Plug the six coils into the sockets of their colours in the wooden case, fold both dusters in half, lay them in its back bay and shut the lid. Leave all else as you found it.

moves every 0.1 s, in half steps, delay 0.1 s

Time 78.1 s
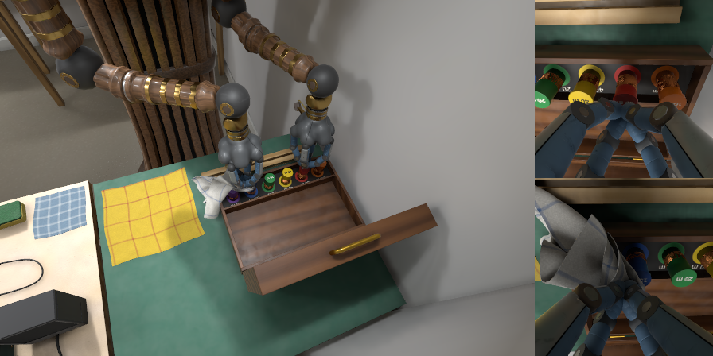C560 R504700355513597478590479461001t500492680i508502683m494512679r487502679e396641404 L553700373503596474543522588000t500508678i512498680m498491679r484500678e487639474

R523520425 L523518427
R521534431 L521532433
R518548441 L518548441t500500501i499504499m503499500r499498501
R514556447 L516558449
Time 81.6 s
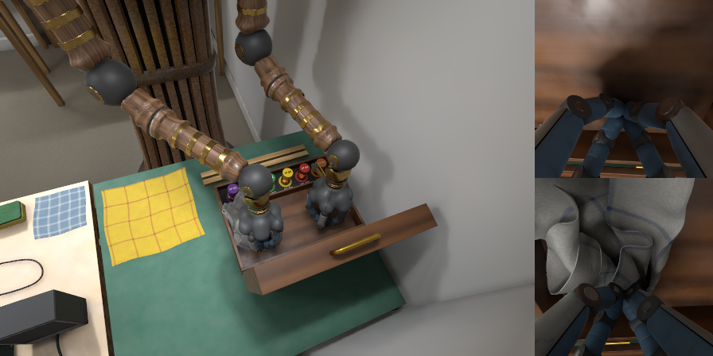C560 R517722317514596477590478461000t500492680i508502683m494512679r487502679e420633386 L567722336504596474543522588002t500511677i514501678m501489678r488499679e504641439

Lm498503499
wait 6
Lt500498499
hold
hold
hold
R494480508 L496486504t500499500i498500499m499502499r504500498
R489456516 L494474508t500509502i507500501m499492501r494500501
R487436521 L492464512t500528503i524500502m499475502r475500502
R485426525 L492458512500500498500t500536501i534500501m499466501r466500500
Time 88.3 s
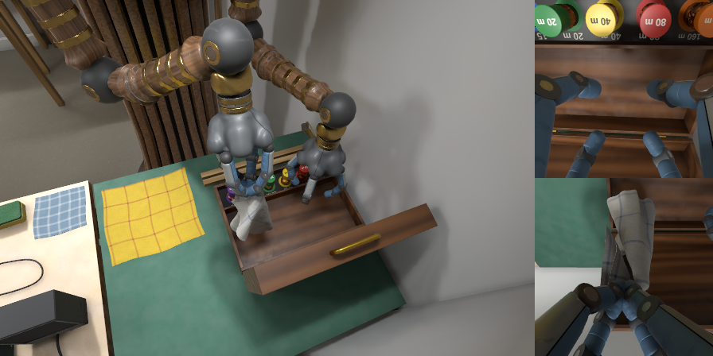C560 R503641323514591460589470465000t500492680i508502683m494512679r487502679e415636390 L553693351500598481542517589079t500550679i550500679m500451679r450500679e498642452

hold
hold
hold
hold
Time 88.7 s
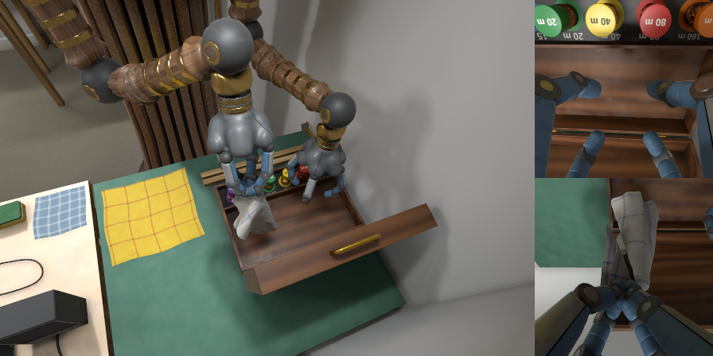C560 R503641323514591460589470465000t500492680i508502683m494512679r487502679e415636390 L553693351500598481542517589079t500550679i550500679m500451679r450500679e498642452

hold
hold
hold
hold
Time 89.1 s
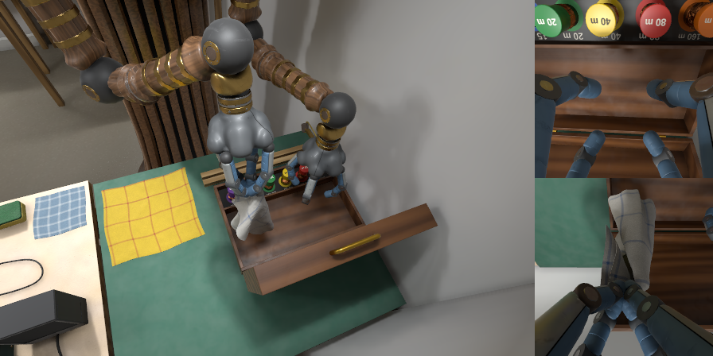C560 R503641323514591460589470465000t500492680i508502683m494512679r487502679e415636390 L553693351500598481542517589079t500550679i550500679m500451679r450500679e498642452

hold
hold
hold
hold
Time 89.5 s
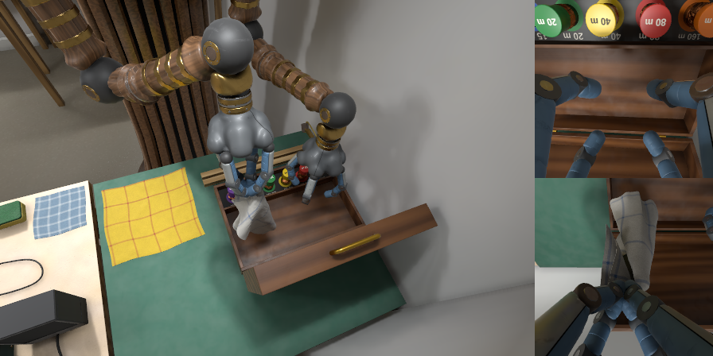C560 R503641323514591460589470465000t500492680i508502683m494512679r487502679e415636390 L553693351500598481542517589079t500550679i550500679m500451679r450500679e498642452

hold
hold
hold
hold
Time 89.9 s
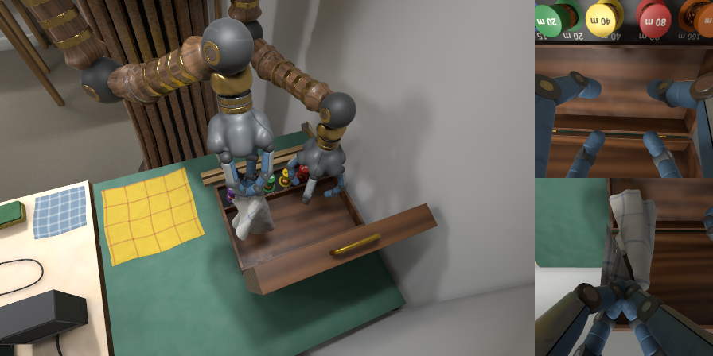C560 R503641323514591460589470465000t500492680i508502683m494512679r487502679e415636390 L553693351500598481542517589079t500550679i550500679m500451679r450500679e498642452

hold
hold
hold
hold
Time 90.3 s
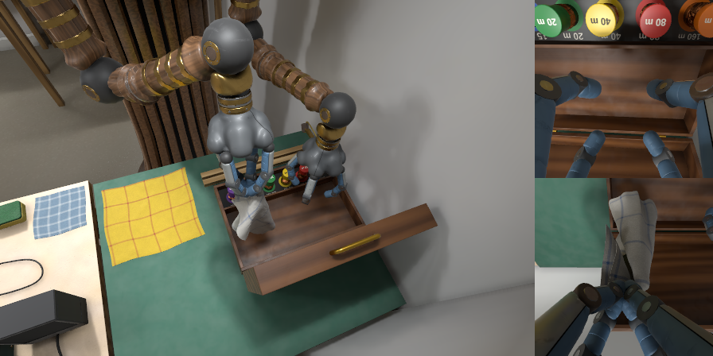C560 R503641323514591460589470465000t500492680i508502683m494512679r487502679e415636390 L553693351500598481542517589079t500550679i550500679m500451679r450500679e498642452

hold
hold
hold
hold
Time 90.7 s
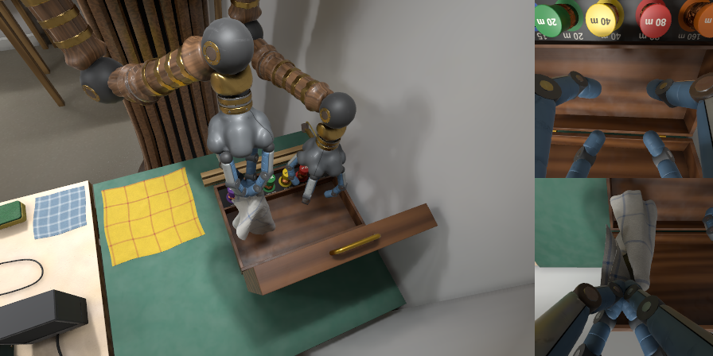C560 R503641323514591460589470465000t500492680i508502683m494512679r487502679e415636390 L553693351500598481542517589079t500550679i550500679m500451679r450500679e498642452

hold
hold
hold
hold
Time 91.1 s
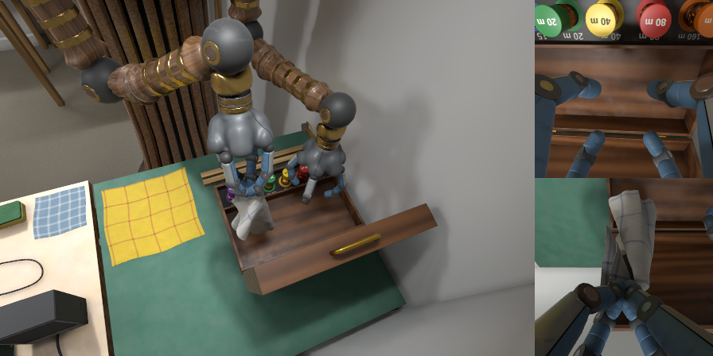C560 R503641323514591460589470465000t500492680i508502683m494512679r487502679e415636390 L553693351500598481542517589079t500550679i550500679m500451679r450500679e498642452

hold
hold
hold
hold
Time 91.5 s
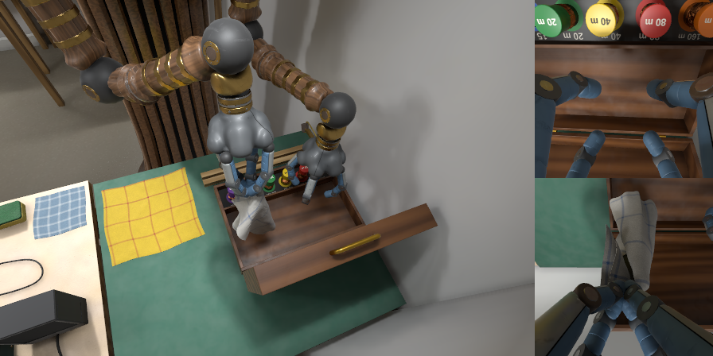C560 R503641323514591460589470465000t500492680i508502683m494512679r487502679e415636390 L553693351500598481542517589079t500550679i550500679m500451679r450500679e498642452

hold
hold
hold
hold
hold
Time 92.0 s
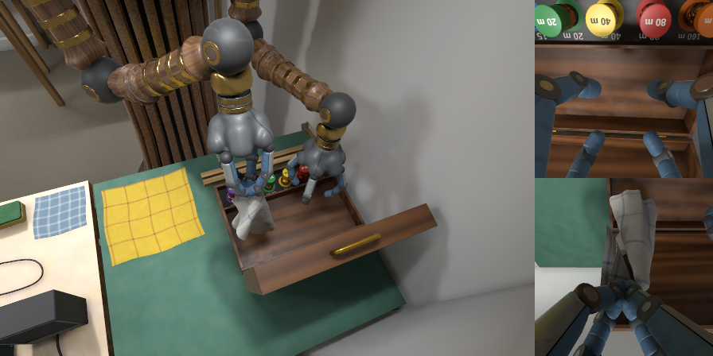C560 R503641323514591460589470465000t500492680i508502683m494512679r487502679e415636390 L553693351500598481542517589079t500550679i550500679m500451679r450500679e498642452

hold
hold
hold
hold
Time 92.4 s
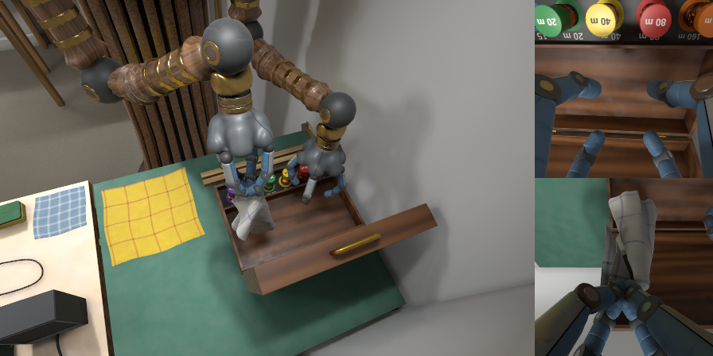C560 R503641323514591460589470465000t500492680i508502683m494512679r487502679e415636390 L553693351500598481542517589079t500550679i550500679m500451679r450500679e498642452

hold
R494498498500508496500 Lt500495500i494500500m500506500r505500500
R490498494502516492500 L496496502r510500500
R486500491504524490500 L494496502t500495500m500506500r505500500
R484502489504530488500 L494496500t500495500i494500500m500506500r505500500
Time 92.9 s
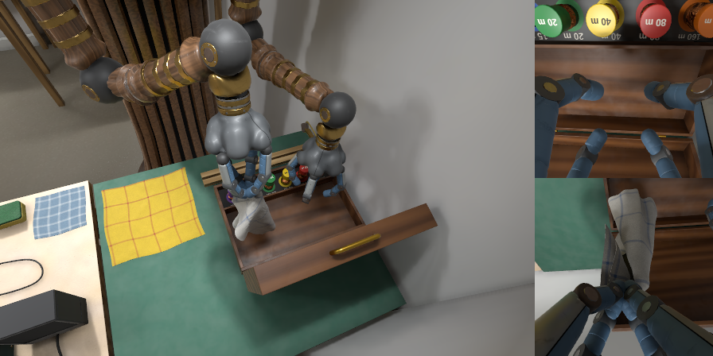C560 R501641322514591460583467455000t500492680i508502683m494512679r487502679e415636390 L552693352500598481542517589069t500545679i544500679m500456679r457500679e498642452

R485502487505532486500 L494496500t500499500i498500500m500502500r501500500
R485500487507532486500 Lt500491497i486500495m500514495r514500495
R485500487507534486500 L494496502t500497500i498500500m500501500r502500500
R483502487505534486500 L494494502t500493498i490500497m500510497r509500497
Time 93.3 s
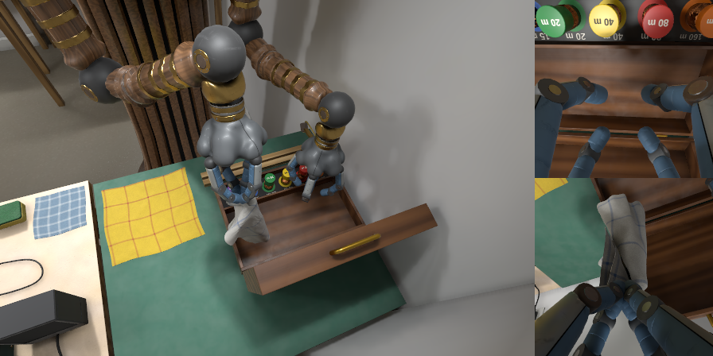C560 R499642319514591461568463437000t500492680i508502683m494512679r487501679e414636390 L552693351500598481542517589055t500539678i537500677m500464677r464500677e498642452

R483502487505534486500 Lt500487495i482500492m500518492r517500493
R483500487505534486500 L494496500t500502501i504500501m500496501r496500502
R485500487507534486500 L494496500r491500504
R485502487507532486500 L494496502
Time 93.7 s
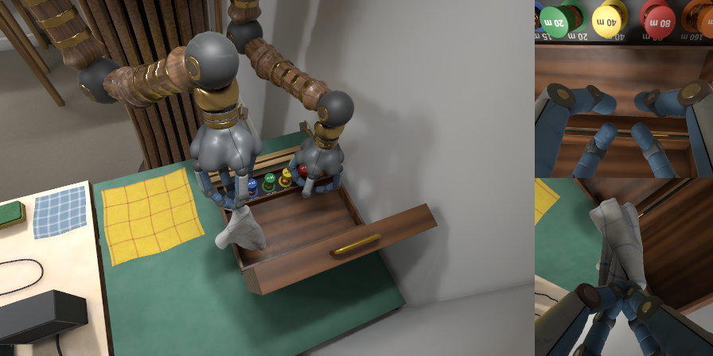C560 R496642316513591462545460420000t500492680i508502683m494512679r487501679e414636390 L551692351500598481542517589043t500534677i530500675m500471675r469500676e497642452

R483502487505532486500 L494496502
R483500487505534486500 L494496500
R482500489505534486500 L494496500
R483502487506534488500 L494496502
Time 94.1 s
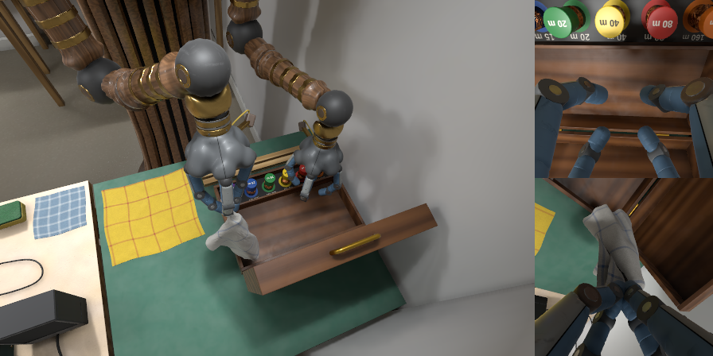C560 R493643313513592463519461410000t500493680i508503683m494512679r486501679e413636390 L550691351500598481542517589059t500540679i540500678m500461678r461500679e497642452

R485502487506534488500 L494496502
R485500487505534486500 L494496502
R483502487505532486500 L494496500
R483506487507532486500 L494494500
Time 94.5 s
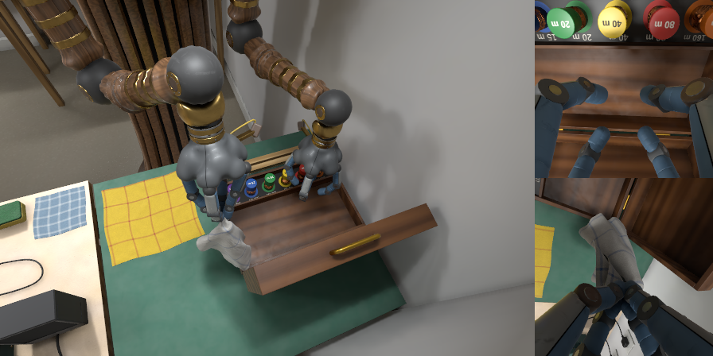C560 R490644310513592464492465407000t500493680i508503683m493512679r486501679e413636389 L549691351500598481542517589059t500540679i540500678m500461678r460500679e497642453

R479520485507534486500 L488494499
R475540481506534488500 L480494495
R467560479508528490500 L466492491
R461572474510522492500 L455490486500500502500
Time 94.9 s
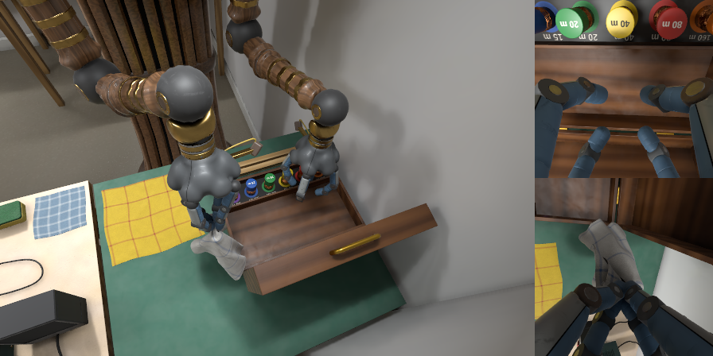C560 R486650306512593466466472410000t500493680i508503683m493511679r486501679e411637390 L546690350500598481542517589059t500540679i540500678m500461678r460500679e497642453

R451570472508512496500 L443492482
R443562470508502498500 L435496477502500502500
R441558470508496500500 L433498475502500502500
R441558470508496502500 L433496475
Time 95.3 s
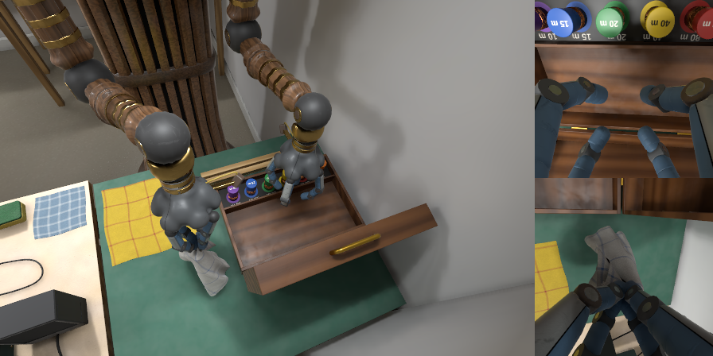C560 R475665299512595472459479411000t500493680i508503683m493511678r486501679e404638392 L534689345499598482542517589059t500540679i540500678m500461678r460500679e496642453

R443558472508496500500 L433496475500500502500
R441558472508496500500 L431496475500502504500
R441558470506496502500 L431496475
R441558470506494502500 L433496477500500502500
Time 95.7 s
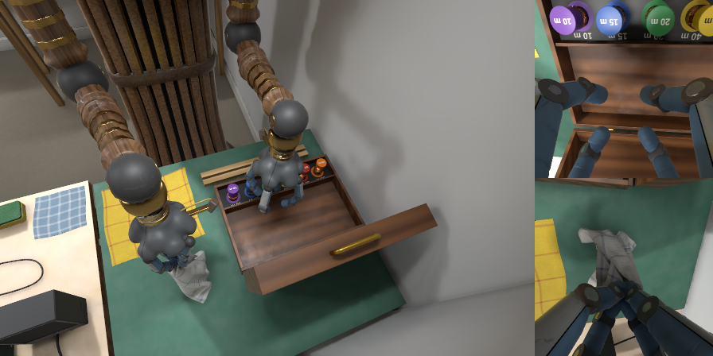C560 R461681291511597480463485408000t500493680i508503683m493511678r486501679e400639391 L518688339497598483542517589059t500540679i540500678m500461678r460500679e496642450

R443558470506492500500 L433498477502500502500
R443556470508490500500 L433498475502500504500
R445554470506484502500 L437498473
R451550470504476502500 L439498475502502504500
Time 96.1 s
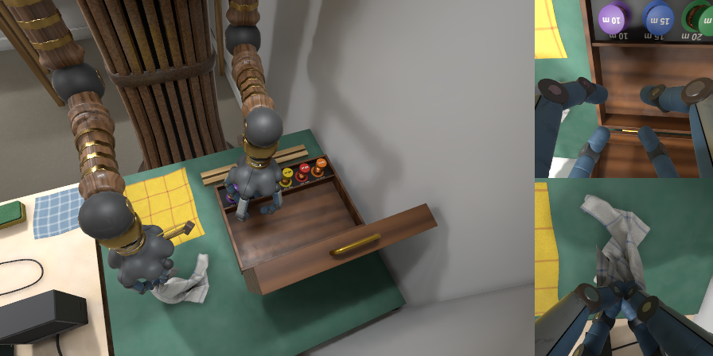C560 R451692285512598486470490405000t500493680i508503683m493511679r486501679e398639389 L505688333496599484541517590059t500540679i540500678m500461678r460500679e496642447

R459540472502472502500 L447498478
R465532477502470502500 L457500480
R469530479502470502500e513494479 L461500482500500502500
R471528479500470500500 L463500482502500504500
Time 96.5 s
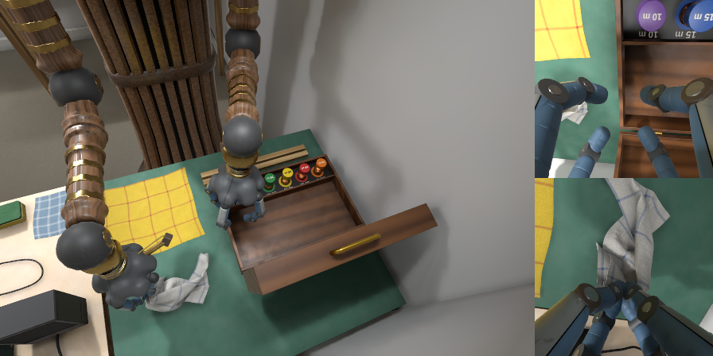C560 R441702278513599491494492401000t500493680i508503683m493512679r486501679e400638384 L493689327494599485542516589059t500540679i540500678m500461678r460500679e497641440

R473528479500470500500 L463500482
R469530479502472502500 L461500482502500502500
R469530479502472502500 L461500482502500502500
R471530479502470502500 L463500482
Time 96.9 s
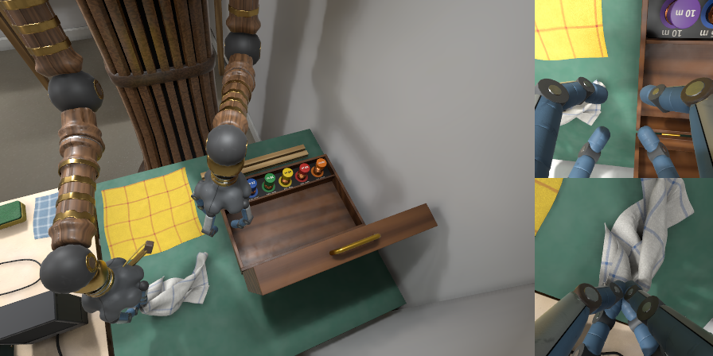C560 R436708274514599495513493401000t500493680i508503683m493512679r487501679e401637380 L486689324493599487541515590059t500540679i540500678m500461678r460500679e497641436

R471528479502470500500 L463498480500500504500
R471528479502470500500 L461500482502500504500
R471530479502470502500 L463500482
R473528479502472502500 L463500482
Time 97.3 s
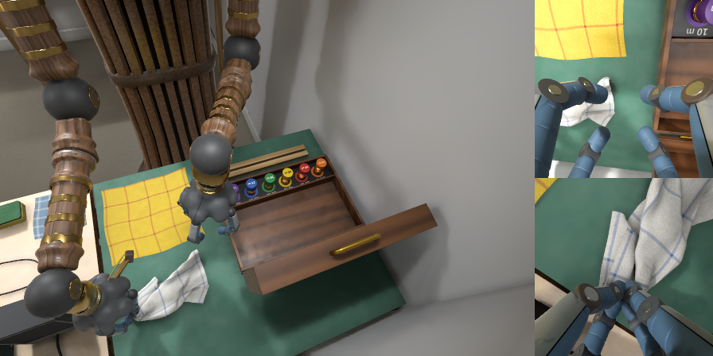C560 R428717268514599501538496408000t500493680i508503683m494512679r487501679e402633370 L476689318491599488541515590059t500540679i540500678m500461678r460500679e496640428

R477522483502476502500 L469500487500502502500
R480516489502482500500 L478498491
R490506496 L488498498500500502500
R498498500
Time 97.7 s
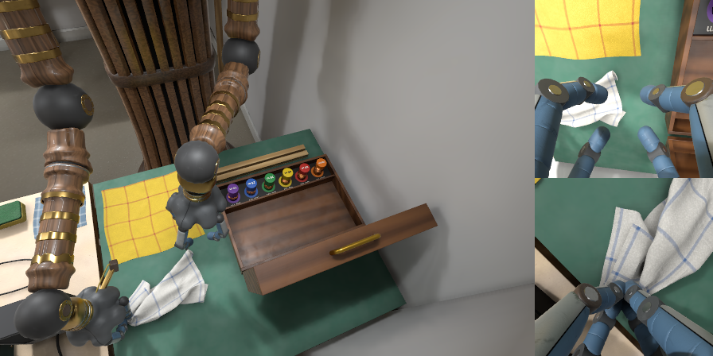C560 R425721265514599505550498414000t500493680i508503683m494512679r487501679e402631363 L471689316490599489541515590059t500540679i540500678m500461678r460500679e496639425

R500496502498498502500
hold
R502498502500500500500
hold
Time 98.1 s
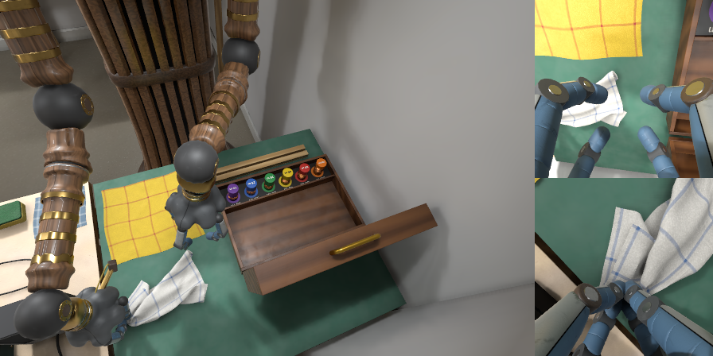C560 R424720265513599505551497414000t500493680i508503683m494512679r487501679e402631364 L471689316490599488541515590059t500540679i540500678m500461678r460500679e496639425

hold
R502498502 L502498502
R504498502 L504498502
hold
L502500502
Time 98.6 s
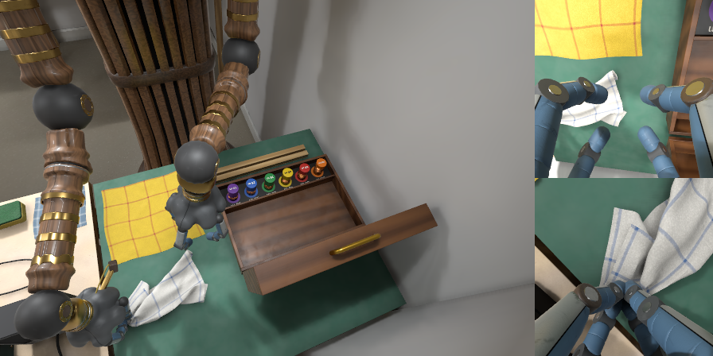C560 R425721265514599505551497414000t500493680i508503683m494512679r487501679e402631363 L471689316489599488541515590059t500540679i540500678m500461678r460500679e496639425

hold
hold
L493508486500500502500t500505500i505500501m500495501r495500500
L483518465502500504500t500511500i511500501m500489501r489500500
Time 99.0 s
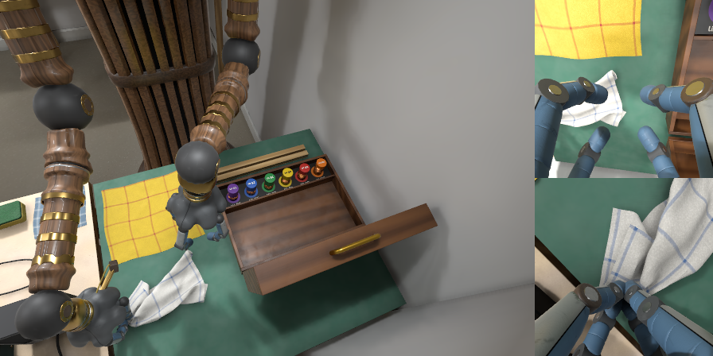C560 R425721265513599505551497414000t500493680i508503683m494512679r487501679e402631363 L471690316489599488541515590059t500540679i540500678m500461678r460500679e496639425

L476528447502500506500t500515500i516500500m500484500r484500500
L471534437502498508500t500513500i514500500m500486500r486500500
L467538431502498510500
L467540427500498510500
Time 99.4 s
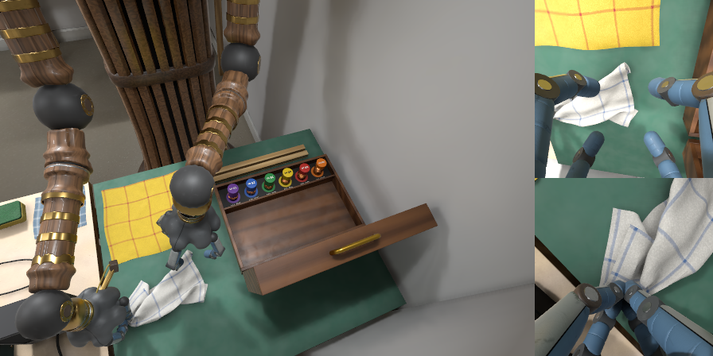C560 R425721265513599505550497414000t500493680i508503683m494512679r487501679e402631363 L465697303485598491540515591091t500556679i555500679m500445679r445500679e496634410

L473544429500500508500
L481544435498500506500
L488538447
L494530464
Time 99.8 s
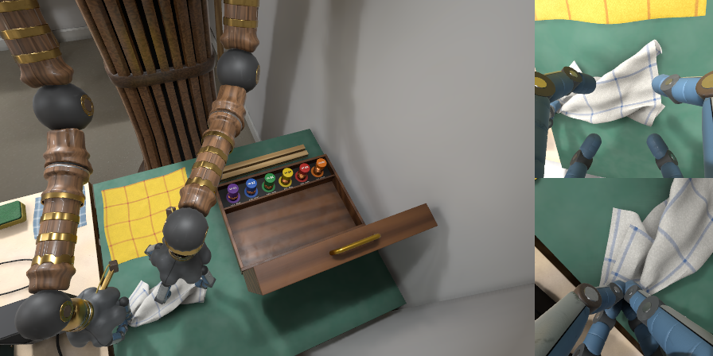C560 R425721265513599505550497414000t500493680i508503683m494512679r487501679e402631364 L460707287480598491539516591095t500558679i557500679m500443679r442500679e494627394

R502496502 L499516482
hold
hold
hold
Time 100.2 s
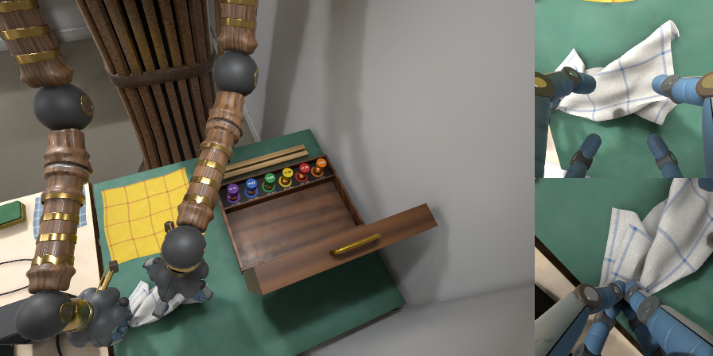C560 R425721265514599505551497414000t500493680i508503683m494512679r487501679e402631364 L459710283480597491539517591095t500558679i557500679m500443679r442500679e494625392

L502518502
L502536500
L502544502
L502540504
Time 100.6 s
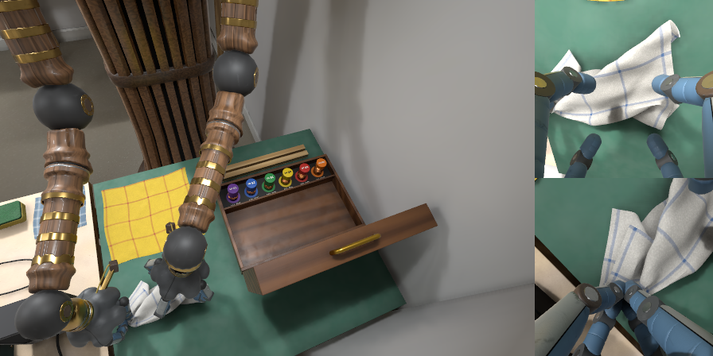C560 R425721265514599505550497414000t500493680i508503683m494512679r487501679e402631363 L459714283480597490539517591095t500558679i557500679m500443679r442500679e494625391

L502532504
L502520502
L502514502
L502514504500498500500
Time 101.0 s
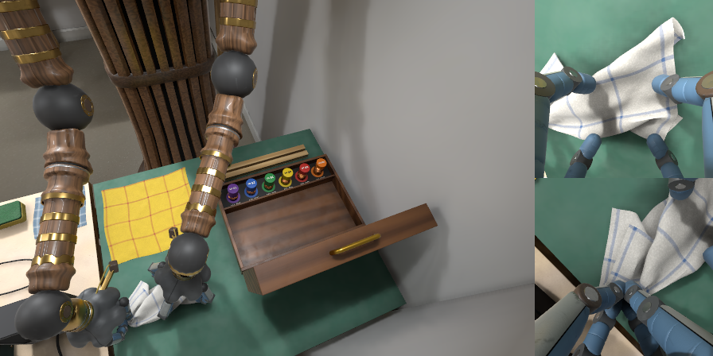C560 R425721265514599505550497414000t500493680i508503683m494512679r487501679e402631363 L459722283480597490539517591095t500558679i557500679m500443679r442500679e493623389

hold
hold
hold
L504504502t500495500i495500500m500505500r505501500
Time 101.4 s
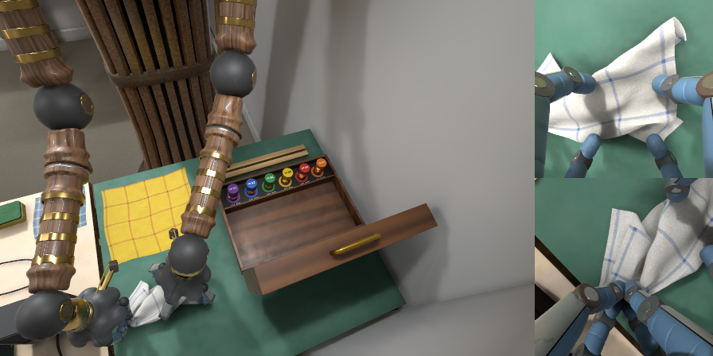C560 R425721265514599505551497414000t500493680i508503683m494512679r487501679e402631363 L460723283480598490538517591095t500557679i557500679m500443679r443499679e493623388

L508504500
L510504498i495500500m500505500
L510504498t500495500i495500500m500506500r505501500
L508504498t500495500i495500500m500505500r505501500
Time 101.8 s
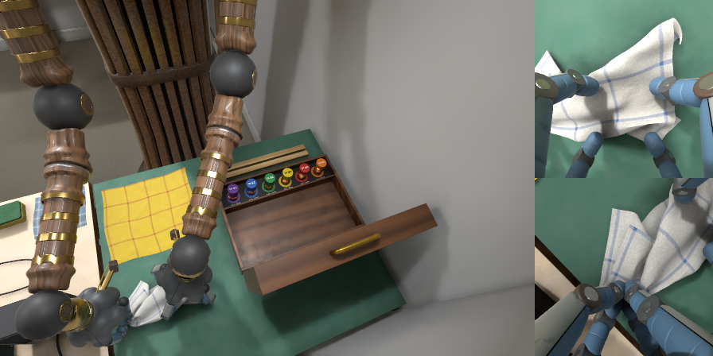C560 R425721265514599505550497414000t500493680i508503683m494512679r487501679e402631363 L461724282480598491538516591086t500553679i553500679m500448679r448500679e493622387

L508504500t500495500i495500500m500506500r505501500
L508504500t500495500i495500500m500506500r504500500
L508504498t500495500i495500500m500505500r504500500
L508504498t500496500i495500500m500506500r504500500
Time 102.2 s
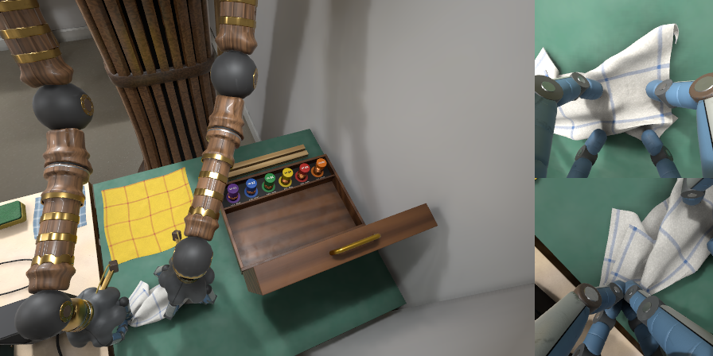C560 R425721265514599505550497414000t500493680i508503683m494512679r487501679e402631363 L462724282480598491538516591074t500548679i547500679m500455679r454499678e493622386

L508504498t500496501i495500500m500506500r504501501
L510504498t500496501i495500500m500506500r504501501
L510504498t500496501i495500500m500506500r504501501
L508502498t500495500i495500500m500506500r505500500
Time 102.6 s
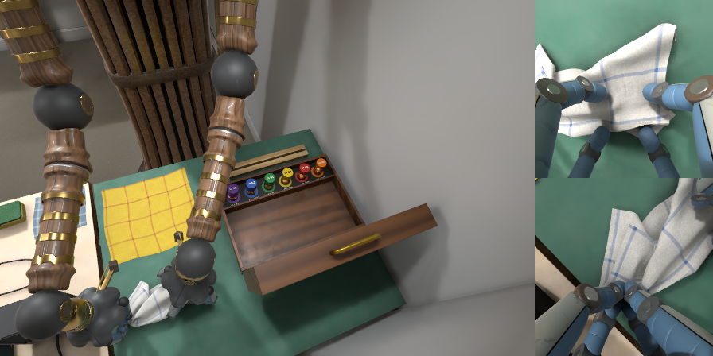C560 R425720265514599505550497414000t500493680i508503683m494512679r487501679e402631363 L463724281480598491538516591062t500543679i541500679m500461679r459500679e494621385

L508502498t500494500i495500500m500506500r505500500
L510500498t500494500i495500500m500506500r505500500
L510500500t500494500i494500500m500506500r505500500
L508498500t500494500i494500500m500506500r505500500
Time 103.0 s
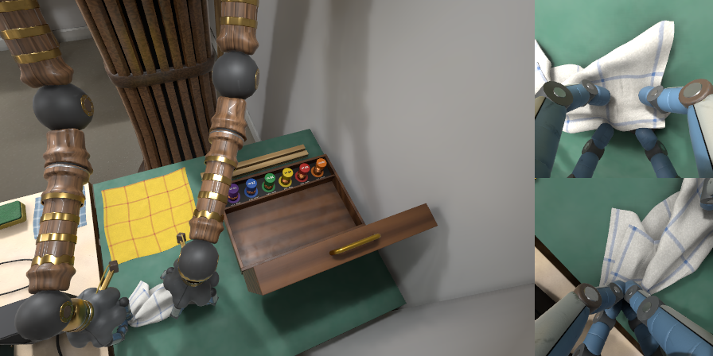C560 R425721265514599505550497414000t500493680i508503683m494512679r487501679e402631363 L465724280480598491538516591047t500536679i534500679m500469679r466500679e494621385

L506496500t500494500i494500500m500506500r505500500
L506496500t500494499i494500499m500506499r505500500
L508498500t500494499i494500499m500506499r505500500
L508498500t500495500i495500500m500506500r505500500
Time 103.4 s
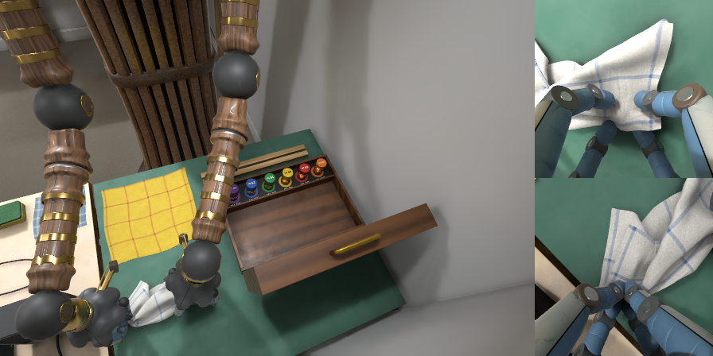C560 R425721265514599505551497414000t500493680i508503683m494512679r487501679e402631363 L466724280480597490538517591033t500529679i527500679m500476679r472500679e495621385

L508498500t500496500i495500500m500505500r505500500
L506500500t500496500i495500500m500505500r505500500
L506500500t500495500i495500500m500506500r505500500
L506498500i495500500m500506500r505500500
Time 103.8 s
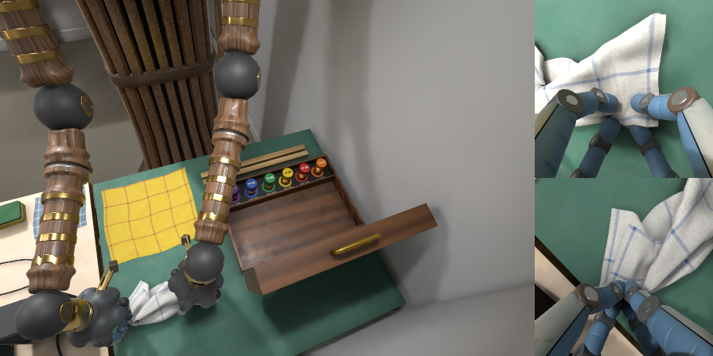C560 R425721265514599505550497414000t500493680i508503683m494512679r487501679e402631363 L468724279480597490538517591022t500523679i522500679m500481679r477500679e495620384

L508498500t500495500i495500500m500506500r505500500
L508498500t500495500i494500500m500507499r506500500
L506498500t500495500i494500500m500507499r506500500
L504498500t500495500i494500499m500507499r506500499
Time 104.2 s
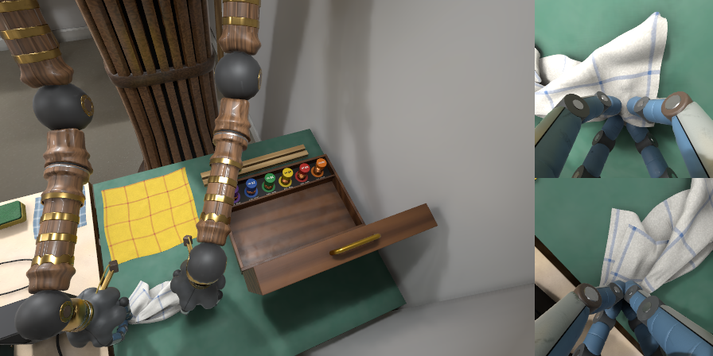C560 R425721265514599505550497414000t500493680i508503683m494512679r487501679e402631363 L469725279480597490538517591010t500517679i516501680m500488680r483500680e496620383

Lt500495500i494499499m500507499r507500499
L502498502t500495500i493499499m500508501r507500499
Lt500494500i492499499r508500499
Lt500493499i491499498m500503497r509501498
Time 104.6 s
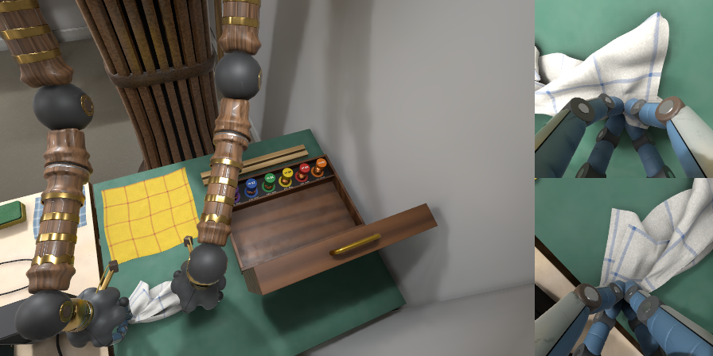C560 R425721265514599505551497414000t500493680i508503683m494512679r487501679e402631363 L469724278480597490538517591005t500515681i515502682m500490683r485499682e496619383

Lt500497498i489498499r506501497
Lt500482489i474498484m500529484r527501484
Lt500469479i456499466m501549468r544502467
R502496502 L502498504t500461470i446499446m501561450r555502450
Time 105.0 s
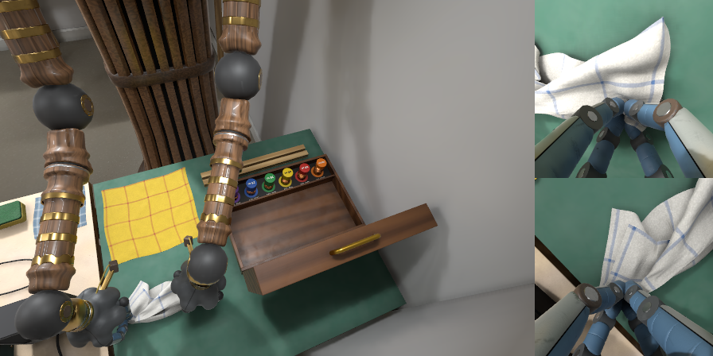C560 R425721265514599505550497414000t500493680i508503683m494512679r487501679e402631363 L469724278480597490538517591001t500513680i513502683m500492682r487498681e496619383

R502494504 L502500506i446498448m500558448
R504490504 L500494504
R504484504 L500488504
R504476504 L500478504
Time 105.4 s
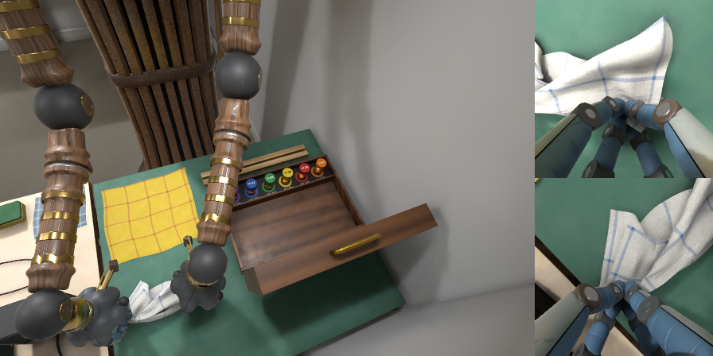C560 R425719265514599505550497414000t500493680i508503683m494512679r487501679e402631364 L469723278480597490538517591000t500513680i512502682m500495682r487498681e496620383

R502468504 L498468502
R502460504 L500460502r553502451
R502456504 L502456504
R502462502 L502460504
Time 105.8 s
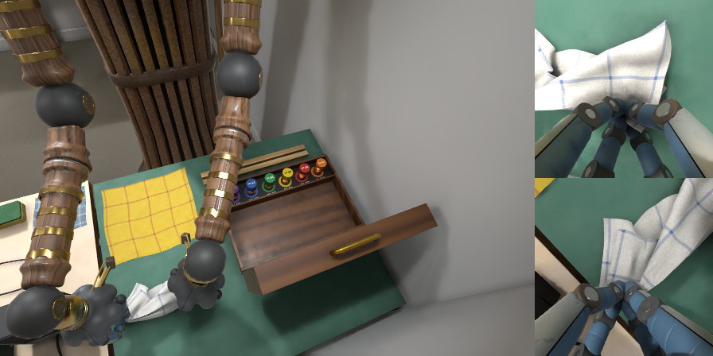C560 R426712265514599505550497414000t500493680i508503683m494512679r487501679e402631365 L469716278480597490538517591000t500513680i512502682m500495682r487498681e496621386

R502470502 L502468502
R500482502 L500484502
L500494502
hold
